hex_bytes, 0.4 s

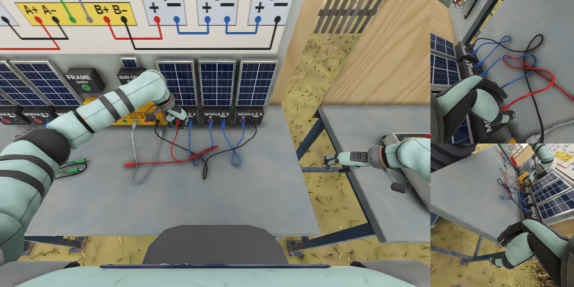R 406 543 275, 6 99 13, -91 0 42, 27, tips 12 19 104, 18 59 105, 3 59 105. L -155 516 443, -37 93 7, -92 -35 -19, 27, tips 13 -20 104, 18 -59 105, 4 -59 105. Base. Head 0 54. Camera 632, 0 82 57, 100 0 0

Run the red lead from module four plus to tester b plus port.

8078047FA800800800AB18008008008008008008008008009C0B408468C9937316AC9800800800800800800800800800800800800800800
